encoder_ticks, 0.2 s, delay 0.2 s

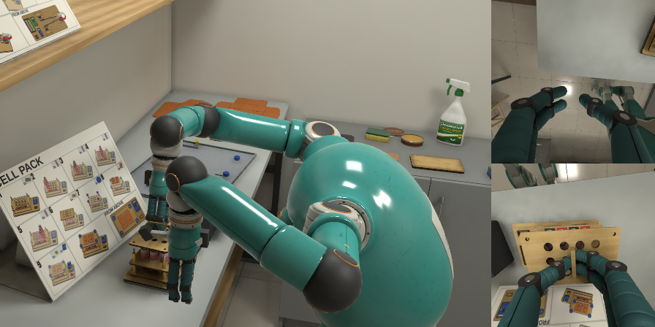R joints 123 29 -62 87 96 -98 9, 460 92 123, 4 10 -99, 22 97 10, 1, tips 0 -9 145, 12 9 146, -12 9 147. L joints 125 115 -74 120 -64 104 -58, 361 392 171, 0 0 -100, -8 -100 0, 17, tips 0 18 145, 12 -17 146, -12 -17 147. Torso joints 383. Base. Camera 229 1321 858, 3 -91 -41, -100 -6 6
3445,2376,1340,3036,3138,931,2153,1,0,-9,145,12,9,146,-12,9,147,3475,3351,1204,3412,1319,3229,1388,17,0,18,145,12,-17,146,-12,-17,147,383,0,0,2048

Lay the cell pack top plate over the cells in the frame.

3440,2373,1335,3034,3136,929,2151,0,0,3,140,12,1,143,-12,-1,142,3475,3351,1204,3412,1319,3229,1388,18,0,18,145,12,-17,146,-12,-16,147,383,0,0,2048
